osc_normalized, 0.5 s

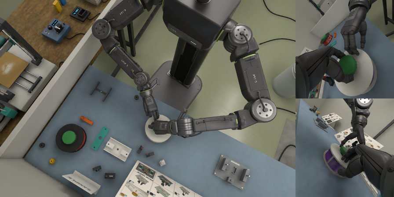R 484 101 47, 26 39 -89, 49 74 46, 27, tips 13 20 104, 20 59 105, 5 60 105, -8 34 56, -18 33 50. L 522 160 66, 0 0 -100, -48 88 0, 60, tips 11 -6 104, 19 -80 107, 4 -78 105, -9 -36 47, -18 -35 43. Base. Camera 691 207 1027, -25 -18 -95, -61 79 1

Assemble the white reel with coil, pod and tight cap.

[0.000, -0.002, 0.000, 0.000, 0.000, 0.000, 0.33, 0.000, 0.000, 0.000, 0.000, 0.000, 0.000, 0.000, 0.000, 0.000, 0.000, 0.000, 0.000, 0.000, 0.000, 0.000, 0.030, -0.023, 0.164, -0.111, -0.087, 0.098, -0.93, 0.006, 0.083, -0.001, 0.005, -0.038, -0.009, 0.004, -0.041, 0.000, 0.001, 0.008, 0.019, -0.002, 0.006, 0.019, 0.000, 0.000, 0.000]
